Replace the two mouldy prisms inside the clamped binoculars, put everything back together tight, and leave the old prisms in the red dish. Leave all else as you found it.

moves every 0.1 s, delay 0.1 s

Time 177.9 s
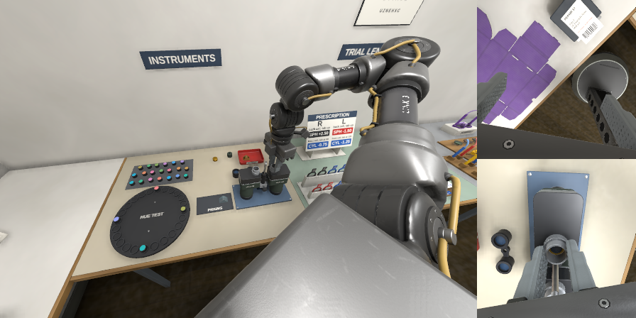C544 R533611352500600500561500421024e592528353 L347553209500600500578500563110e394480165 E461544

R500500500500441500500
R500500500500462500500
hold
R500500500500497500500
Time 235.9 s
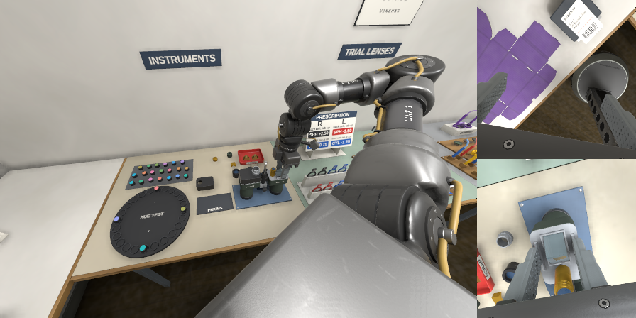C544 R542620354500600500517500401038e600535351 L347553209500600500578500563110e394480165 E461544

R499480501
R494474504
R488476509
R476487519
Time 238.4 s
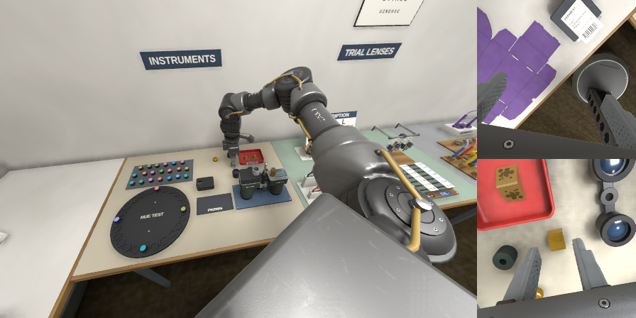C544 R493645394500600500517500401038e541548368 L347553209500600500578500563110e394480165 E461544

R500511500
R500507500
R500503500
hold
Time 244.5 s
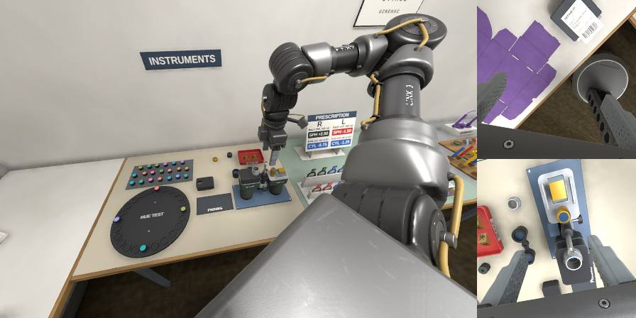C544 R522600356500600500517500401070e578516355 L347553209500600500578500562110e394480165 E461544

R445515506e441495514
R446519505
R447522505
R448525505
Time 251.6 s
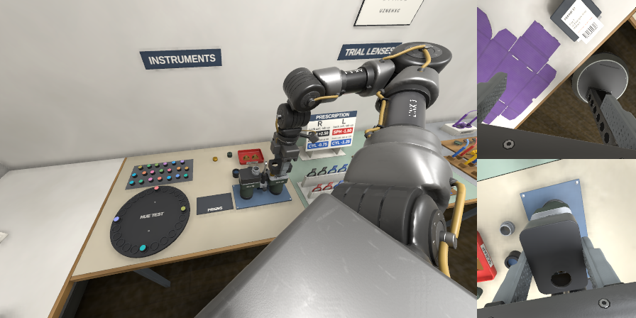C544 R539615353500600500517500401053e597531351 L347553209500600500578500563110e394480165 E461544

R500517500
R500514500
R500508500
hold
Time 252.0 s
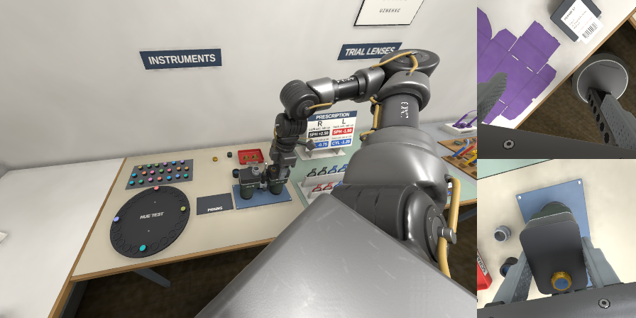C544 R539621353500600500517500401053e596533352 L347553209500600500578500563110e394480165 E461544

hold
hold
R500501500500500500517
hold
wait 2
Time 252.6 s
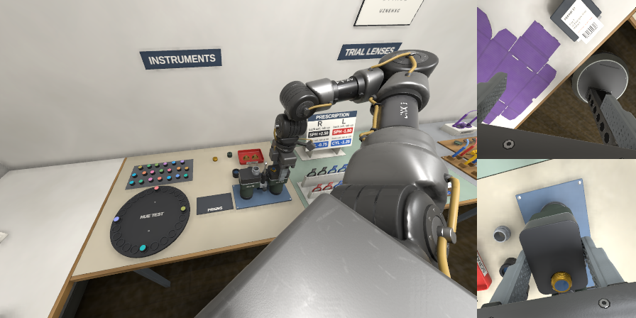C544 R539621353500600500517500401070e596533353 L347553209500600500578500563110e394480165 E461544

hold
hold
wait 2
R500491500
R500482500
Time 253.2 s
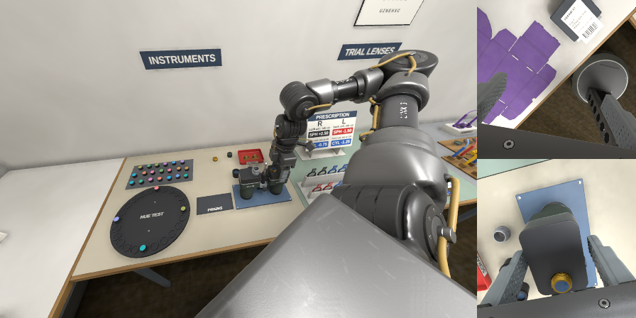C544 R539620353500600500517500401070e596533352 L347553209500600500578500563110e394480165 E461544

R500474502
R499472505500500500470
R497477516
R495487528
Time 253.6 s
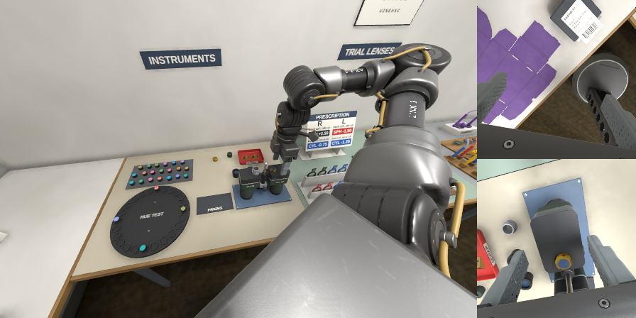C544 R538610356500600500517500401070e597529351 L346553209500600500578500563110e394480165 E461544

R493502539e488493506
R492516544
R493529540
R494539533
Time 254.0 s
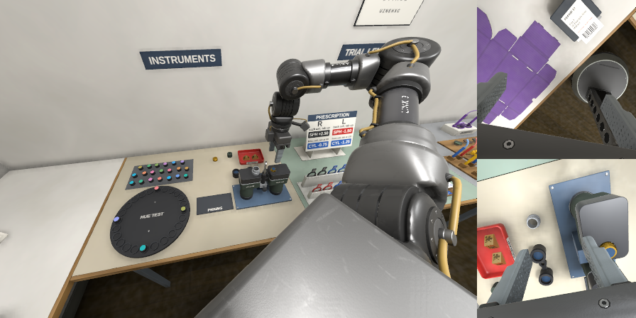C544 R535614372500600499517499401046e591529354 L347553209500600500578500563110e394480165 E461544

R496545525e486525514
R497547518e492531512
R499544511e495531509
R499538506e498526506
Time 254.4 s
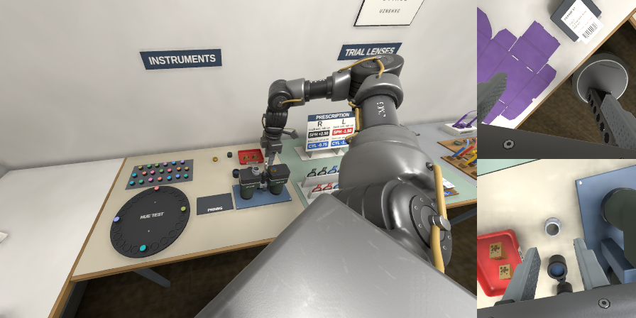C544 R534632380500600499517499401040e585539359 L347553209500600500578500562110e394480165 E461544

R500528502e498520504
R500519500
R500509500
hold
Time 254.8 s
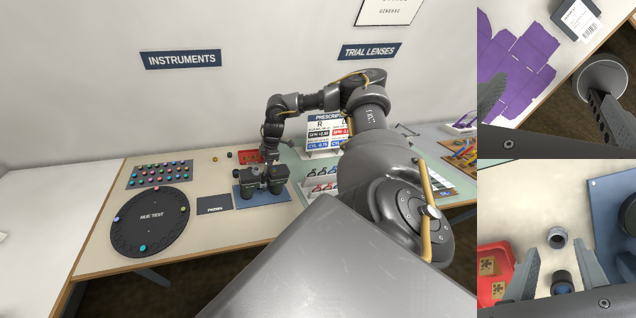C544 R534641381500600500517500401040e584545361 L347553209500600500578500563110e394480165 E461544

hold
R500500499
hold
R500505499
R500513499e501511501
R499517499e498514502
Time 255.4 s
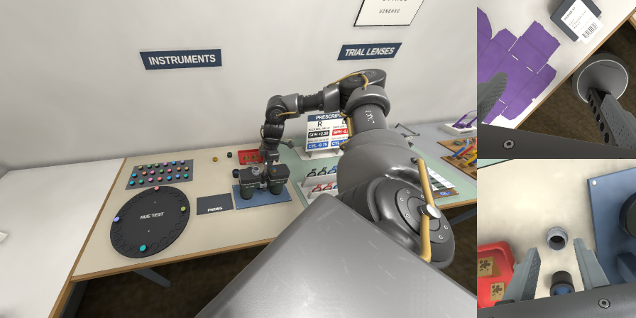C544 R534643381500600500517500401040e584547361 L347553209500600500578500563110e394480165 E461544

R500516500
R500511501
R500506500
hold
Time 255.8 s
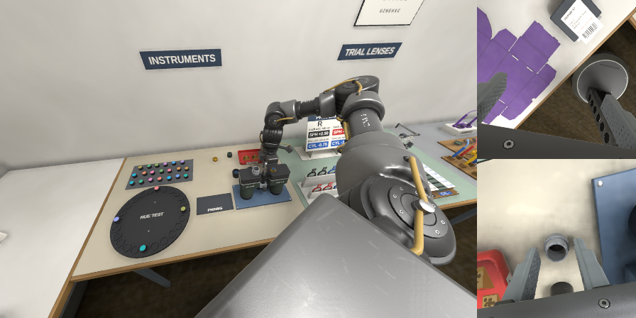C544 R534648381500600500517500401040e583550361 L346553209500600500578500563110e394480165 E461544

hold
R500500500500500500460
hold
hold
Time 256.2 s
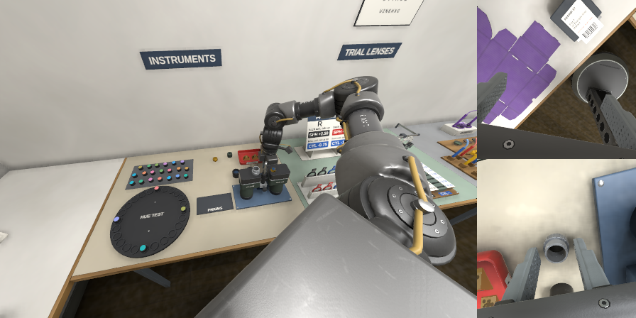C544 R534649381500600500517500401033e583550362 L347553209500600500578500563110e394480165 E461544

hold
hold
hold
R500491499500498500500
R500481499500495500500
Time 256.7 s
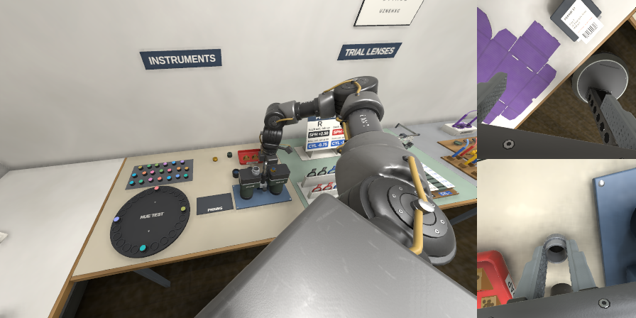C544 R534648381500600500517500401024e584550361 L347553209500600500578500563110e394480165 E461544

R500467496500490501500
R501457492500485500500
R500450487500481500500
R500450482500480499500e508478493
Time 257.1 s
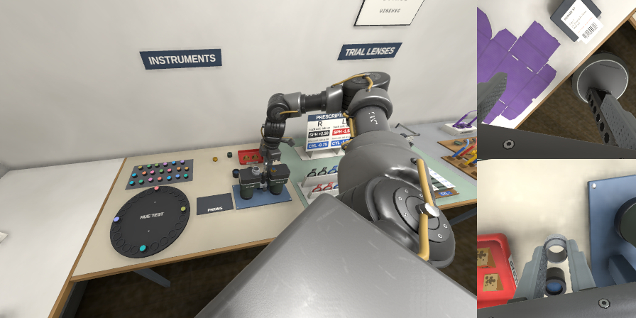C544 R534634379499600501533501406024e588544359 L346553209500600500578500563110e394480165 E461544

R500451477500479500500e507473491
R500453473500479500500e507468489
R500456470499477499500e507468489
R500459467499476499500e504469489
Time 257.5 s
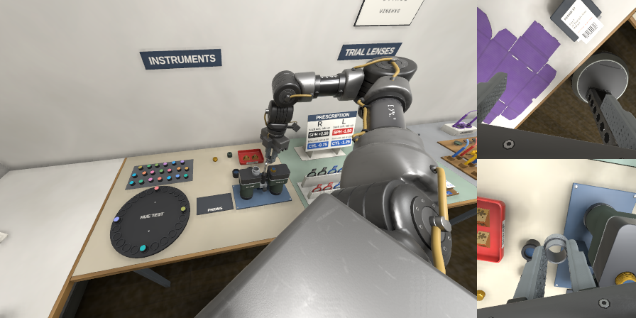C544 R534615369499600501559501419024e592532354 L347553209500600500578500563110e394480165 E461544

R500465467499475499500e504475490
R500472469499475500500e503482491
R500482474499474500500e502484492
R500491480499474500500e500484493
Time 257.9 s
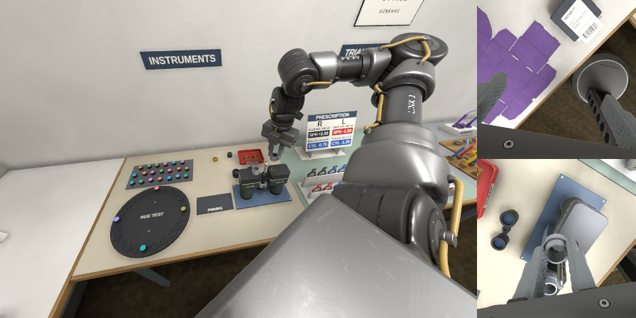C544 R534602357499600501583501444024e594524351 L347553209500600500578500563110e394480165 E461544

R500505488500481500500e498494498
R500516494500489500500
R500520498499495500500
R500517501
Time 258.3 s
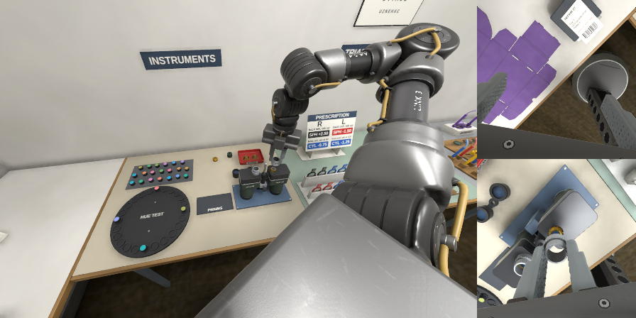C544 R534604352500600500594500465024e593524351 L347553209500600500578500563110e394480165 E461544

R500510501500500500500
hold
hold
hold
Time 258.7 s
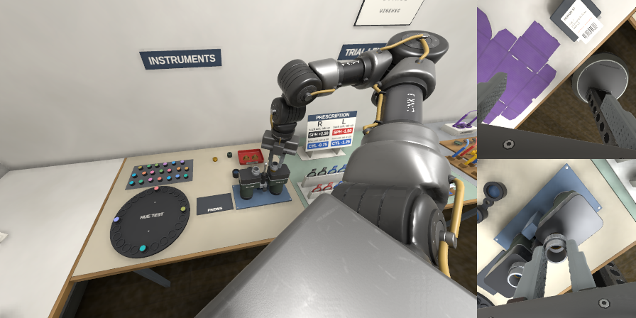C544 R534608352500600500594500466024e593525352 L347553209500600500578500563110e394480165 E461544

hold
R500505500
R500509500
R500508500
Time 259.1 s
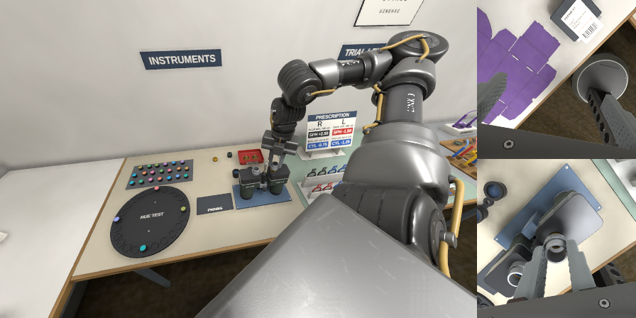C544 R534609352500600500594500466024e592526352 L347553209500600500578500563110e394480165 E461544

hold
hold
hold
hold
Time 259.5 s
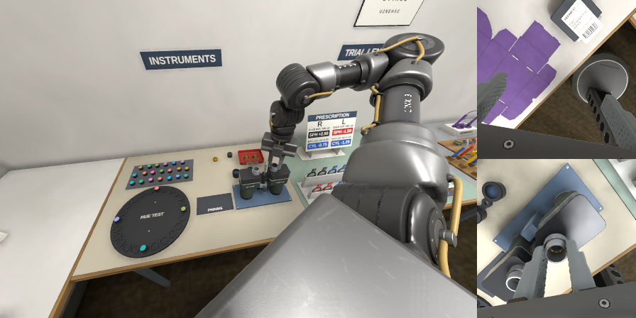C544 R533610352500600500594500466024e592526353 L347553209500600500578500563110e394480165 E461544

R500502500500524500500
R500501500500549500500e500500500
R500501500500562500500
R500501500500563500500e500497499
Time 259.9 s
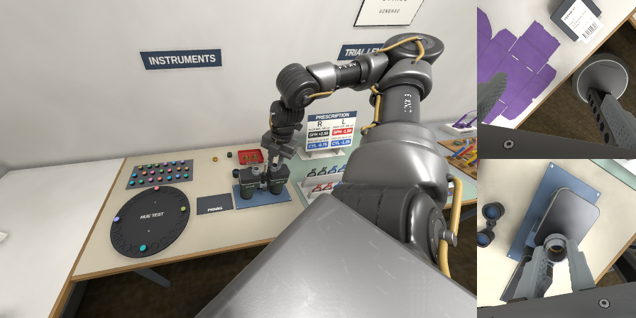C544 R533610352500600500564500423024e592526353 L347553209500600500578500563110e394480165 E461544

R500501500500563500500
R500501500500562500500
R501501500500562500500e500500500
R501501500500563500500
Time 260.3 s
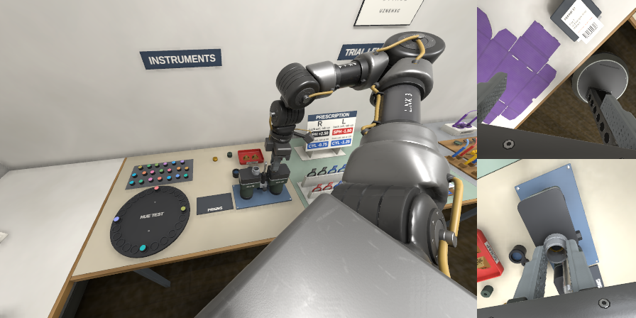C544 R533610352500600500482500402024e592526352 L347553209500600500578500563110e394480165 E461544

R501501500500563500500e500497499
R501501500500563500500
R501501500500563500500
R501501500499562500500e500500500
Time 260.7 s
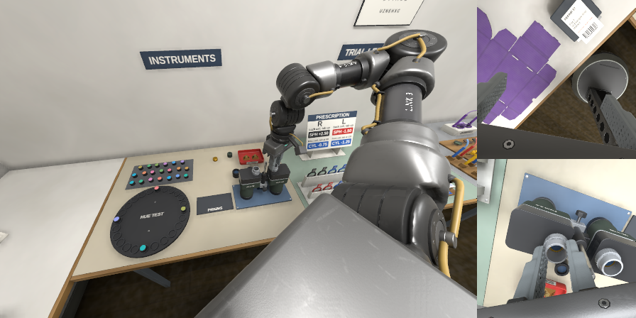C544 R533610353500600500413500451024e592525352 L347553209500600500578500563110e394480165 E461544

R501501499499562500500
R501501499500563500500
R500501499500563500500e500500500
R500501499500563500500
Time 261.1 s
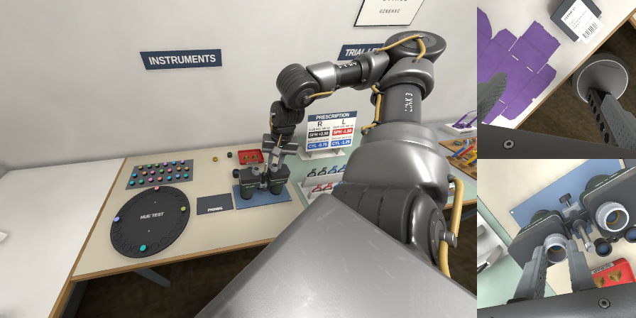C544 R534610352500600500406500535024e592525352 L347553209500600500578500562110e394480165 E461544

R500501499499563500500e500497499
R500501499499563500500
R500501499500563500500
R500501499500563500500e500499500
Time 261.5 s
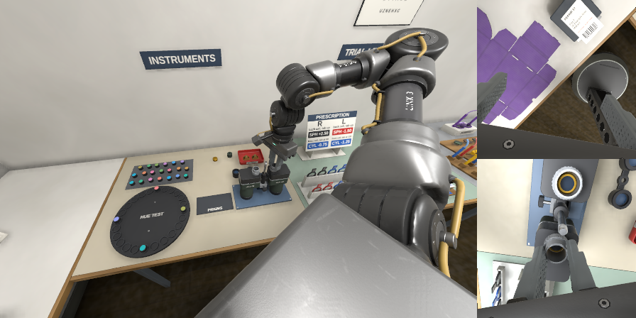C544 R534610352500600501466500594024e592524352 L347553209500600500578500563110e394480165 E461544

R500501499499563500500
R500501499500562500500
R500501499500563500500e501500500
R500501499500559501500
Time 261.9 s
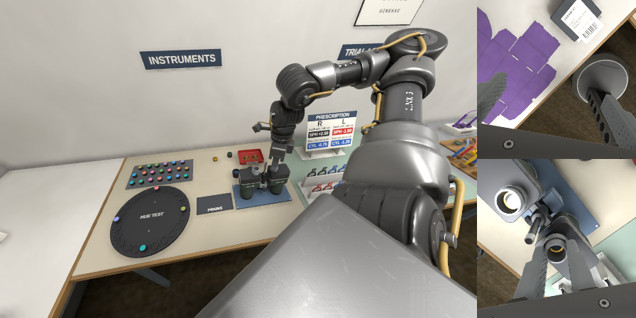C544 R534610352500600500551500586024e592524352 L347553209500600500578500563110e394480165 E461544

R500501499500538500500
R500501500499516500500
hold
R500501500500500500500
